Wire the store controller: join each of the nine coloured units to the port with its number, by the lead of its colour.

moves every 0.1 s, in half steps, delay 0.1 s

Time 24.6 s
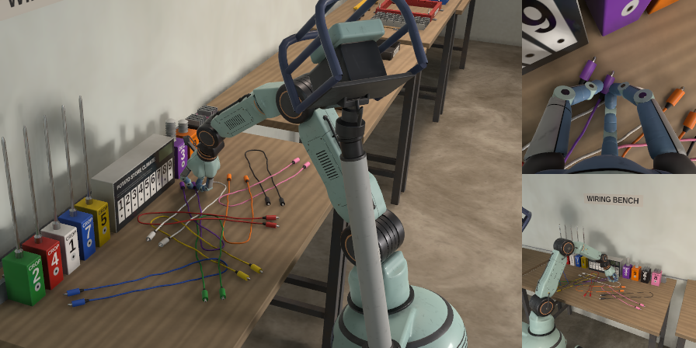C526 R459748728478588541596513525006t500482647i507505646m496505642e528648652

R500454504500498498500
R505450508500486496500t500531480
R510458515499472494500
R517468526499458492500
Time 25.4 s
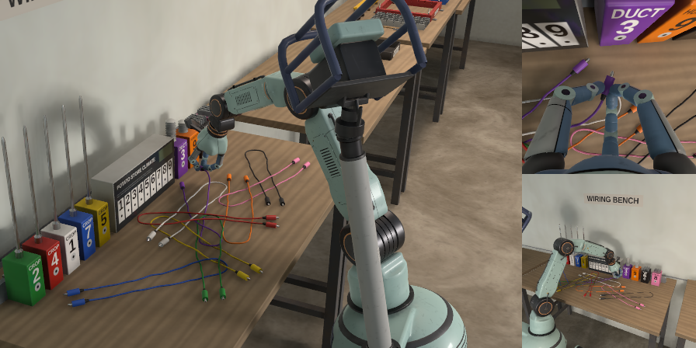C526 R463736736470591530580507560005t500484645i506506646m497507642e533646655

R502516538504448504500
R495516527504462504500
R489514515502478504500
R493508507502488504500
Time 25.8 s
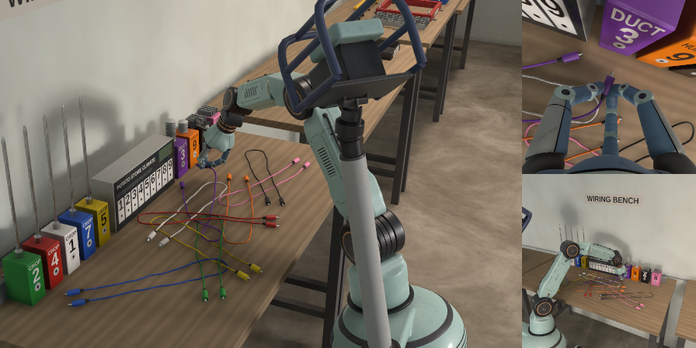C526 R464738744459589519553507584005t500484645i506506646m497507642e533651663

hold
hold
hold
hold
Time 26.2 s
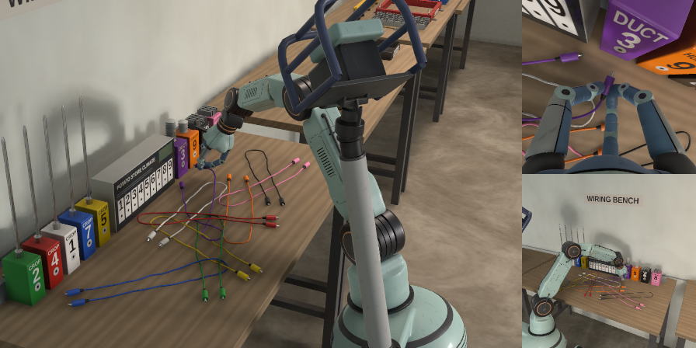C526 R463739745457589517549506587005t500484645i506506646m497507642e532652665

hold
R488504505500498498500
R477504510502496496500
R473504511502496496500
R475504511502496498500
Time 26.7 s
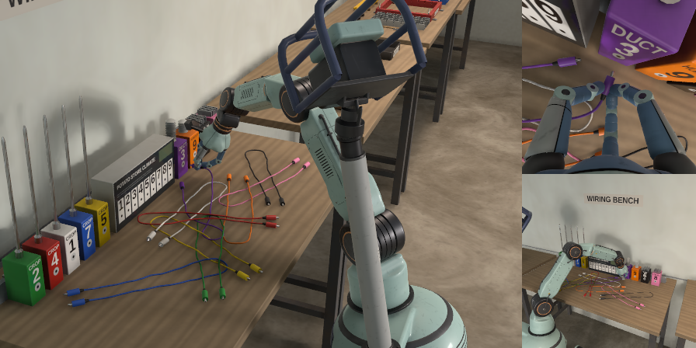C526 R459740746459589517547505588005t500484645i506506646m497507642e530654667

R481502510
R485502508
R486500505
R488500503
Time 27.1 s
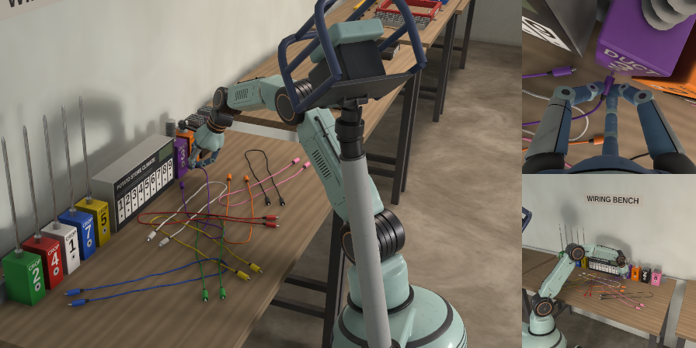C526 R455740748459590517546504589005t500484645i506506646m497507642e528656669

R488500505
R486500505
R484502506
R483502508m526480473
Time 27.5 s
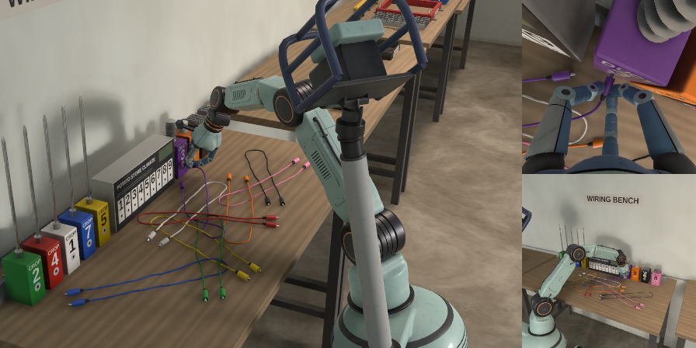C526 R453740749459590517546504589005t500485645i505506646m497507642e527658670

R479502508
R477502510
hold
hold
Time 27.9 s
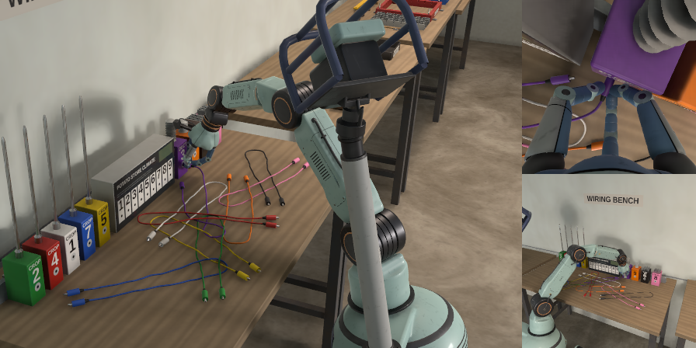C526 R452740749459590516546504589005t500485645i505506646m496507642e526660671

R484504506
hold
R486504505t500524486i473482475m521484481
R494504503t500508496i490493493m508494495
R500502500t500499500i501500500m499500500
R502502500t500497500i502501500m497501500
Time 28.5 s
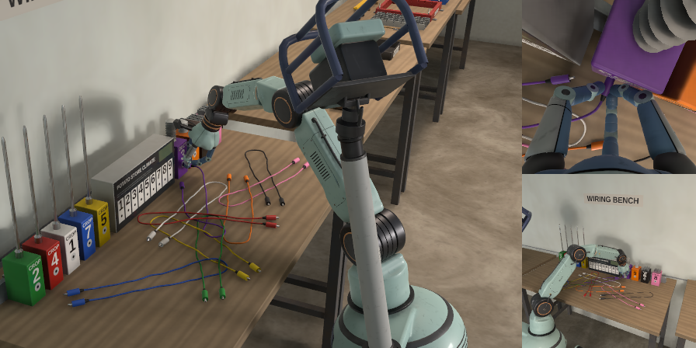C526 R452740749459590517545504589006t500484645i506507646m496508642e526659671

R504498498t500499500i500500499m499500500
R510486495t500498500i500500499m498500501
R515470492500504500500t500495500i506503499m493502501
R520458484498522498500i511505500m490503503
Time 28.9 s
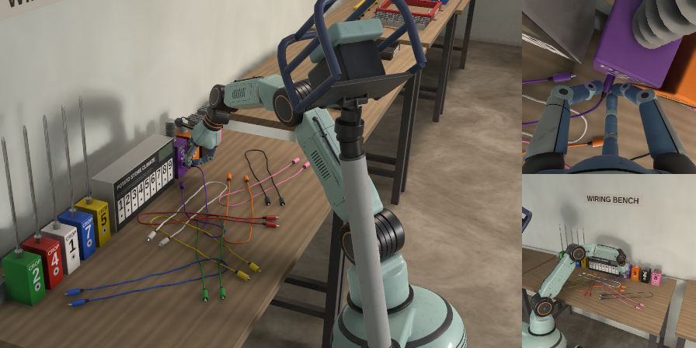C526 R454738748459589517546504589011t500481645i508508646m494509643e527658669

R521458472495544494500t500497501m490503503
R510466457496560496500i508502501m492501503
R495478448498566498500m495501502
R481492448498566504500m496500501
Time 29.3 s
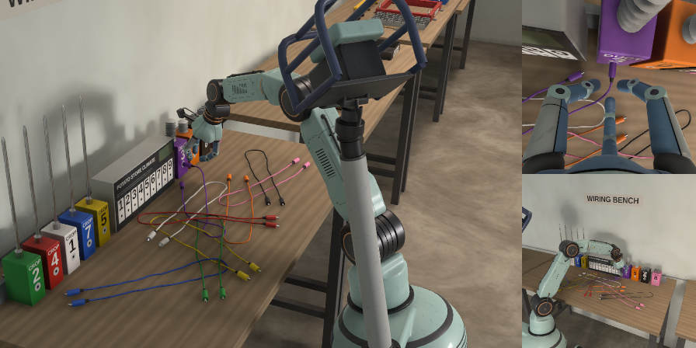C526 R457730741468591528574505567027t500477646i519512646m483511646e530650660

R473508449501566508500
R471524455503562510500
R472534461503556512500
R479540474501538508500
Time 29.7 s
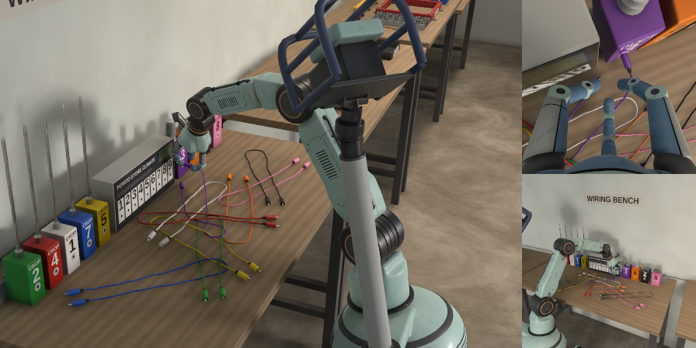C526 R451732731480589541596510526030t500477646i520511647m480511646e528648653

R489538487498516502500
R496524496
R500508498
hold
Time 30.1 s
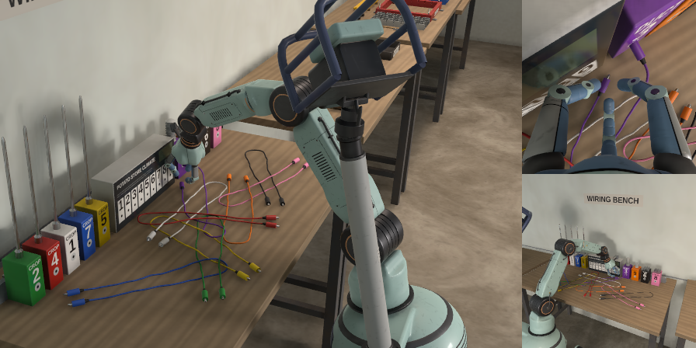C526 R449739728483589543598512514030t500477646i520511647m480511646e525650652

R500500500
R500502500
R500512500
R500524500
R500528498
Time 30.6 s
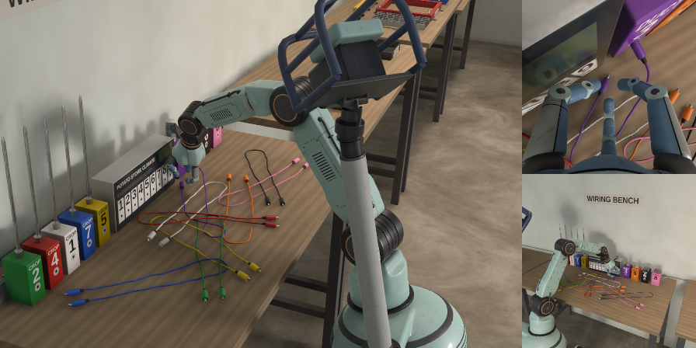C526 R449740728483589543598512514030t500477646i520511647m480511646e524650652

R500524498
R500520500
R500518502t500505500i496497500m504498500
R500514500
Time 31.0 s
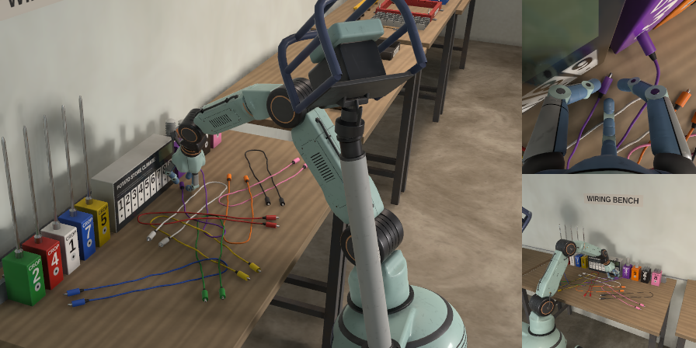C526 R449745728483589543598512514030t500477646i520511647m480511646e523652653

R500514500t500505500i496497500
R498514500t500505500i495498500m502498501
R498514502t500502500i495498500m501499502
R500516502t500499500i495498500m500499502
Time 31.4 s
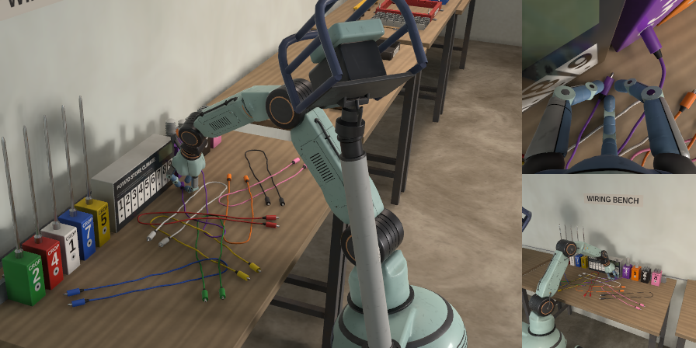C526 R449747728483589543598512514017t500483647i515509647m488508644e522652654

R502518502i495497500m495501502
R500520504i495497500
R500520504i495497500m492503503
Ri495497499
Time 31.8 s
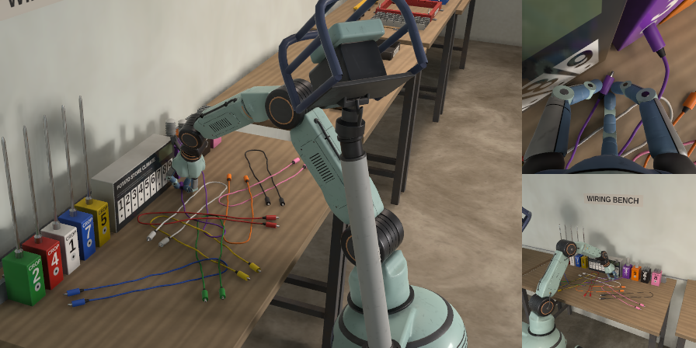C526 R449748727482588543598513514011t500480647i510506647m493506642e522653654

Rt500504498i497498497m495501503
Rt500508497i493496495m499499501
Rt500511496i490494493m502497500
Rm502497500
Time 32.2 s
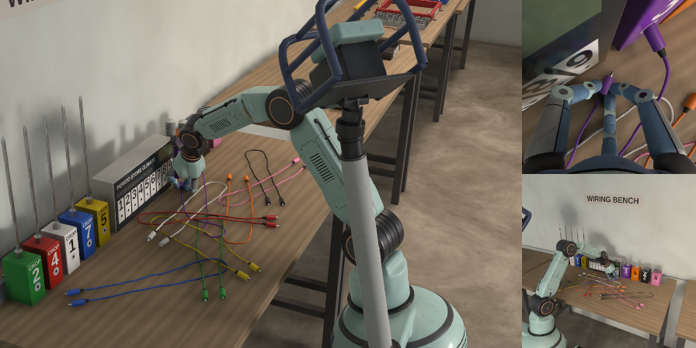C526 R449749728482588543598513515009t500480647i508505646m494506642e522653654

Rt500513494i488491492m505494497
Rt500523488i477485481m516488488
R502514504t500533479i467479466m526482475
R502508504i467479466m526482475
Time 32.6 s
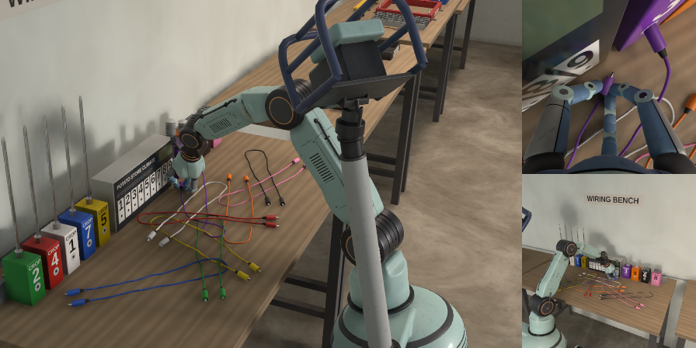C526 R449749728481588543598513515006t500481646i506505645m495505641e522653654

R502498502
R502476502
R502450498500498500500t500529482i469480469m523484478
R500440482502496502500t500524487i474483477m518487485
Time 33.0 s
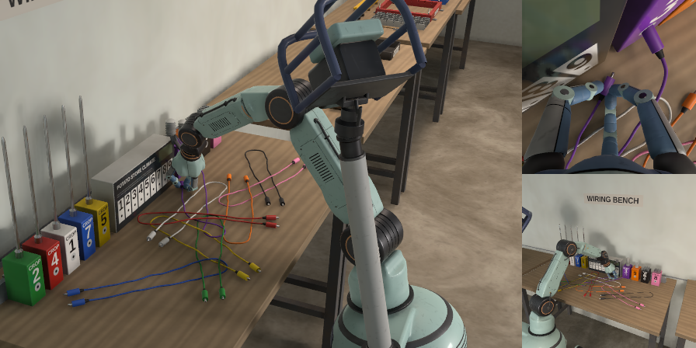C526 R449747728483589543598512514005t500483646i505505645m496505641e523652654

R496440460502490504500t500523488i475484479m517487487
R493450430502474502500
R488460405500456498500i475484478m517487486
R483476395500444496500t500524486i473483476m519486484
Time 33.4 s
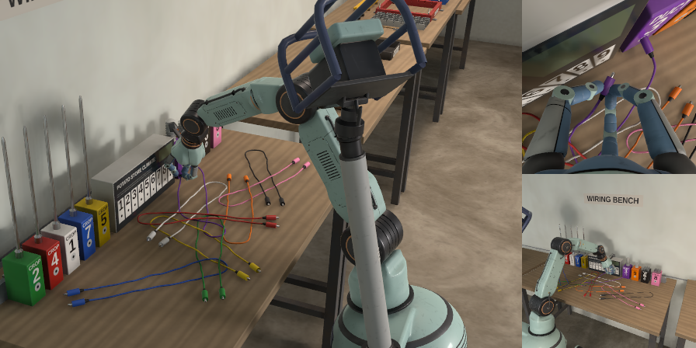C526 R448734719476587542596514525006t500483646i506505645m496506642e529645647

R481490391502438496500t500527483i471481471m522484480
R477502392502438496500t500530481i468479467m525483476
R471512396504438496500t500531480i467479465m526482475
R463528409504444496500
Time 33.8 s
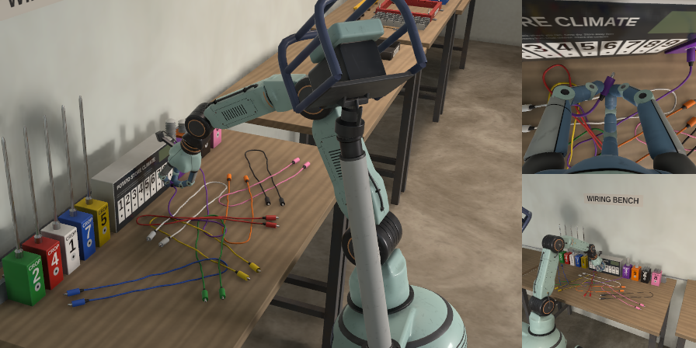C526 R444731695463588530576510564005t500483646i505505645m496506642e537640639

R456536428502454496500
R462536460500470496500
R474528487498486498500
R488516499498494498500t500528482i469479468m524483477
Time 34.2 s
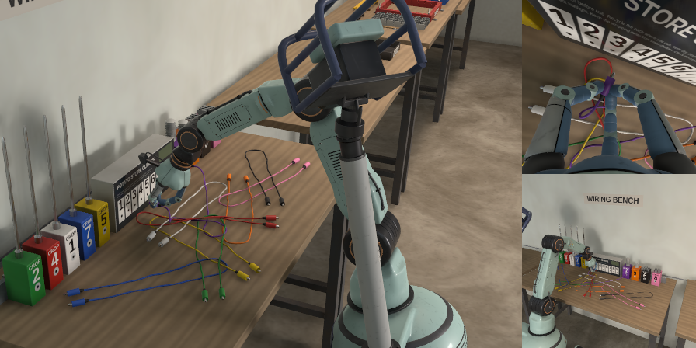C526 R435738680458589519551506586005t500483646i505506645m496506642e534641639

Rt500523487i474483477m518486485
Rt500522488i475483478m517487486
R500500500
R498500500
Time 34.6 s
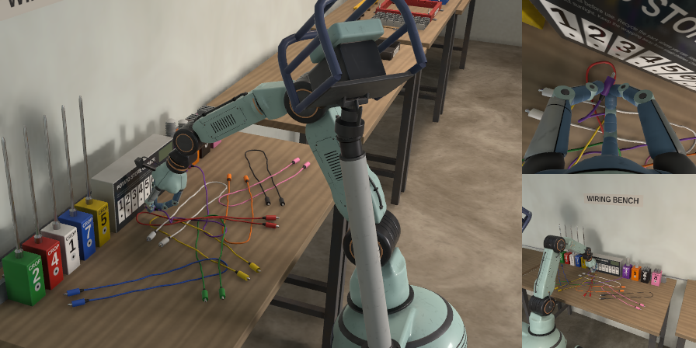C526 R434740679458589517549506587006t500483646i505506645m496506642e532642639

R490502503504494500500
R483502508506486497500
R481502508508484495500
R481502508508484495500
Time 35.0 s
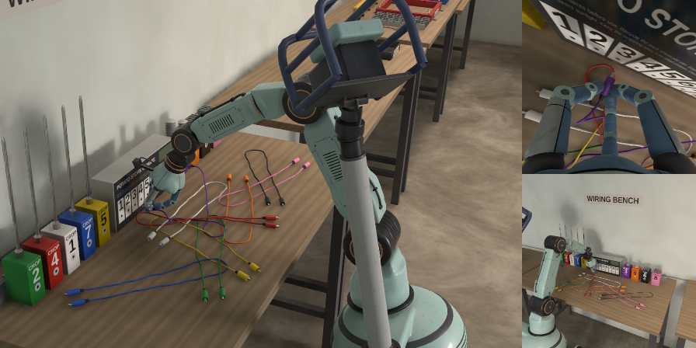C526 R432740680458589517544504590006t500483646i505506645m496506642e530643640

R484502506504490498500
R487500507
R488498505
R488500505
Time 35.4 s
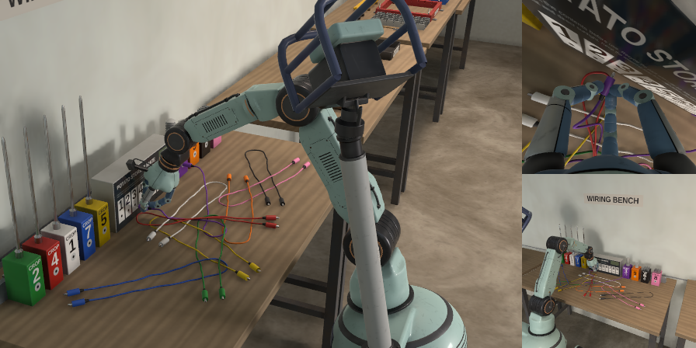C526 R428740682459590517538500593006t500483646i505506645m496506642e527645641

R488502505
R486500505
R485500508t500525485i472482474m520485482
R483502508t500528482i470480469m524483478
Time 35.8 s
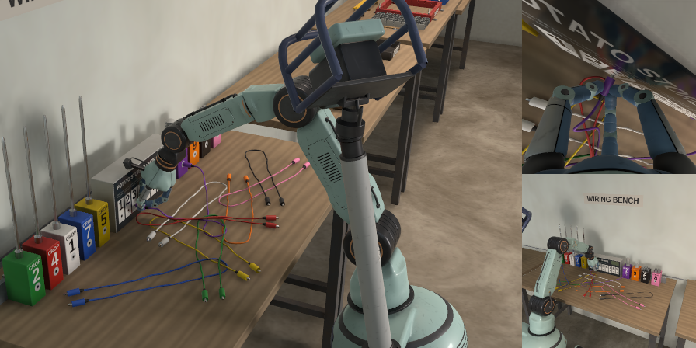C526 R426740682459590517538500593006t500483646i505505645m495506642e525647642

R481500510t500531479i468479465m527482474
R483502510t500531480
R483502510
R483502510m527482474
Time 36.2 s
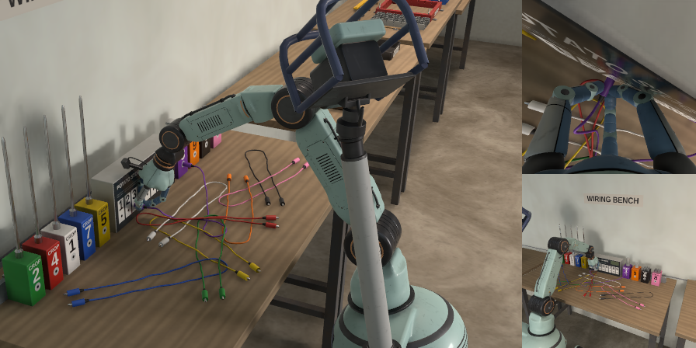C526 R425740683458589517538500593005t500483646i504505645m495506642e524648643

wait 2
R483498510
R481496512
R481500512
R479506512
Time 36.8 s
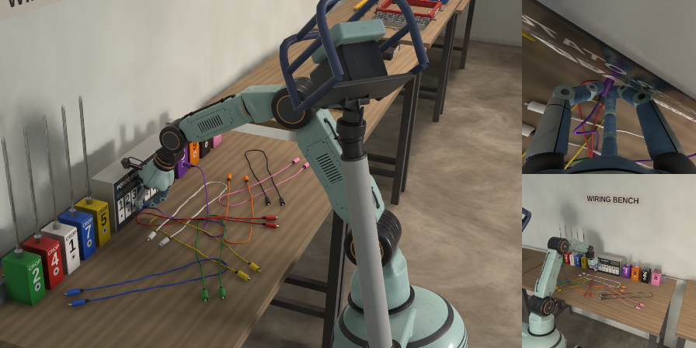C526 R425740683458589517538500593005t500483646i503505645m494506642e524648643

hold
R479502512
hold
hold
R490502505t500517491i482488485m516490489
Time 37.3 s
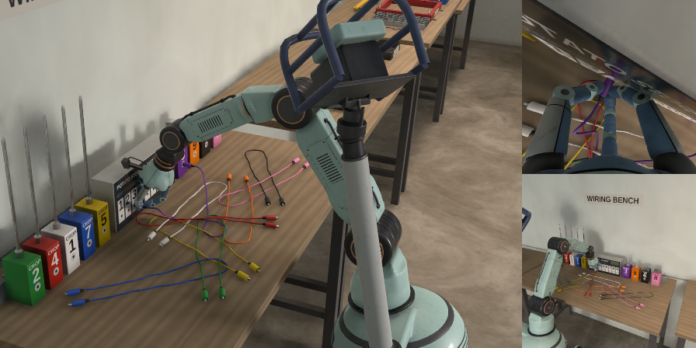C526 R425740683458589517538500593005t500483646i503505645m494506642e524648643

R500502500t500499500i499500500m501500500
R504500500t500498500i501501500m498501500
R504498500m499500500
R508486497500500498500t500499500i501501499m498500500
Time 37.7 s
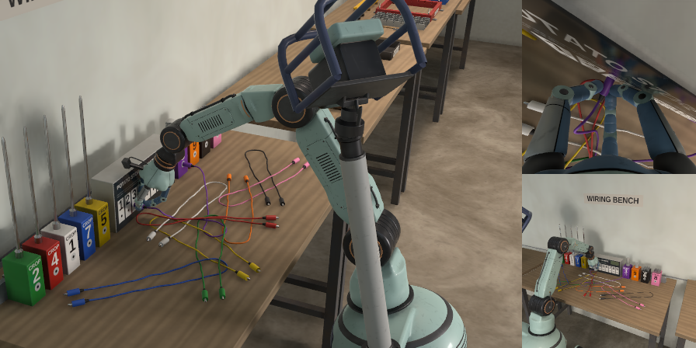C526 R425740683458589517538500593010t500480646i506507646m493507642e525647642

R515470492500496498500t500501500i499500499m500499500
R523462486503476492500t500495500i511505500m493503502
R528462477506454481500t500497500i512505500m491504503
R523468469504432478500i512504501m490504503
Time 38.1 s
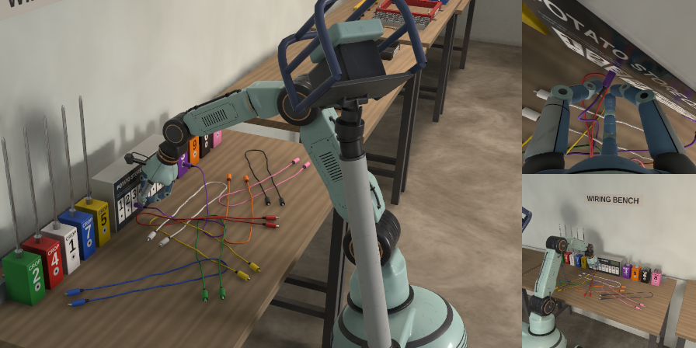C526 R429734681459590515530498595012t500480646i507508646m491507643e529644641

R518476462500416478500
R510486459494408481500m496502502
R503496455488404485500i502500500
R499508456483404492500
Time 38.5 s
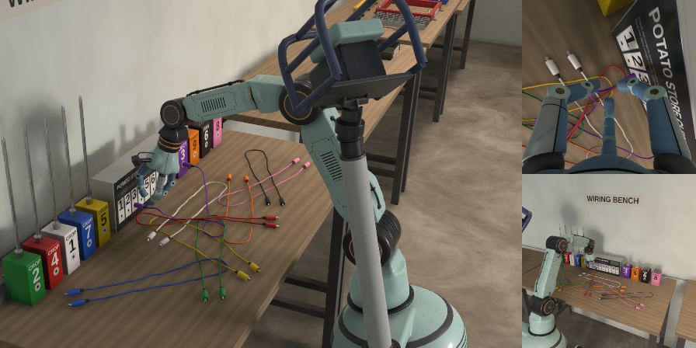C526 R433729671473596491463498593029t500477646i519511646m481511646e526647643

R496516458478406498500i501500500m499500500
R494526462474410505500
R493536469473418507500
R494540479478446504500
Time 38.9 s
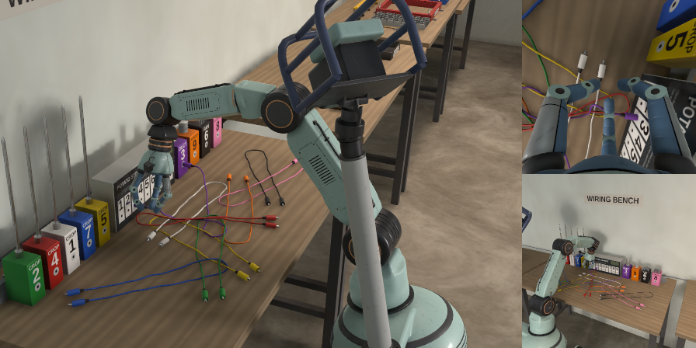C526 R433732662488593465416509553030t500477646i520511646m480511647e518653648

R497536488488478499500
R502520496496492498500
R500506500
hold
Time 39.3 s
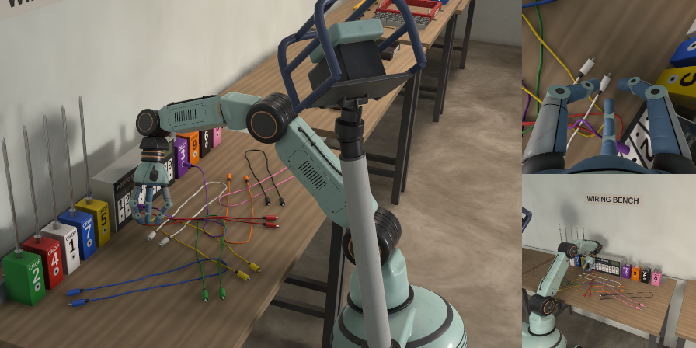C526 R433739659497589454405512529030t500477646i520511646m480511647e511661651

hold
R502514498508508497500
R504526496514512495500
R502528496510508497500
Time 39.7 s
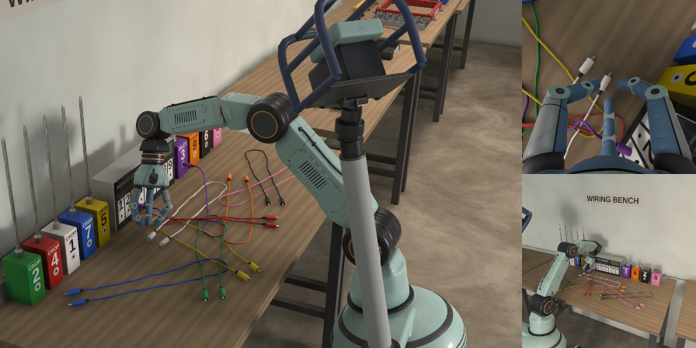C526 R433741659497590457406512532030t500477646i520511646m480511647e511661651

R500526500504504500500
R500520500
R500516500t500504500i496498500m504498500
R500514500
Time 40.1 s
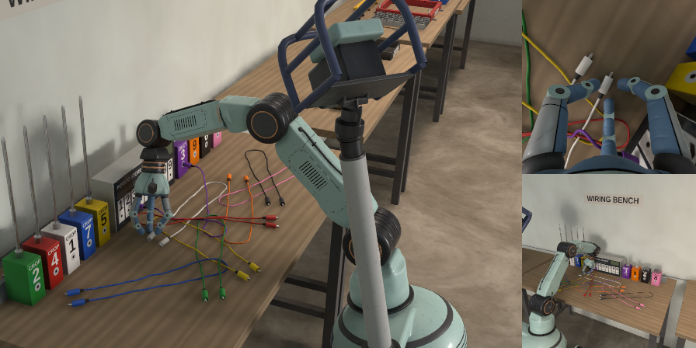C526 R433746659497592460407512535028t500478646i519511646m482511646e510661650

R500516500i496498500
R500516500t500504500i496498500m502498501
R500514498t500504500i496498500m500499502
R500516498t500499500i496498500m499500503
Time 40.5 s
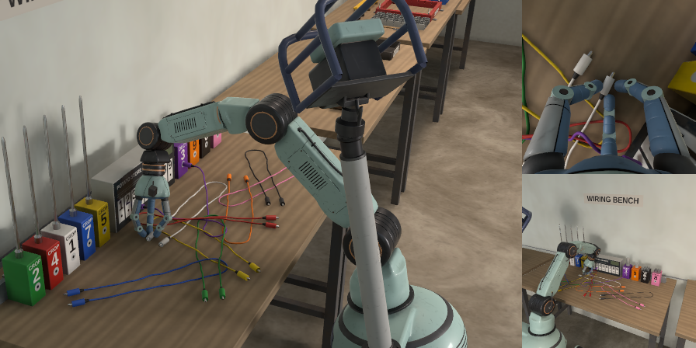C526 R433748659496592460407512535016t500481646i515509647m490507644e510661650

R500518498i496497500m494503503
R500518496i496497500
R500520496i496497500
Rt500499500i495497500
